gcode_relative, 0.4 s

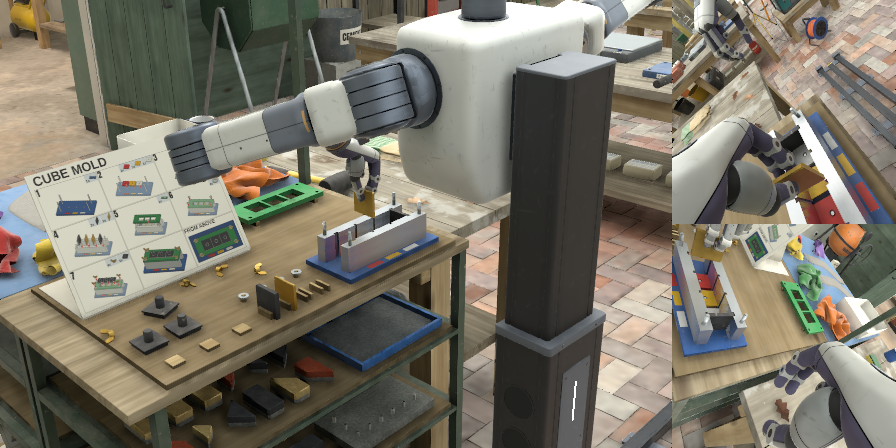R 396 -378 202, 0 0 -100, 74 67 0, 36, tips 15 22 124, 24 72 125, 6 73 125, -10 40 66, -21 39 60. L 402 -55 167, 0 0 -100, -3 100 0, 2, tips 15 -39 125, 24 -55 126, 7 -56 125, -10 -42 56, -22 -42 51. Base. Camera -837 1092 861, 69 -59 -41, -67 -75 -4

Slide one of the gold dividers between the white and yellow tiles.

T1 G91 G1 X0.0 Y0.0 Z0.0 A0.0 B0.0 C0.0 S35.8
T2 G91 G1 X7.1 Y-46.2 Z-22.5 A0.0 B0.0 C0.0 S0.0
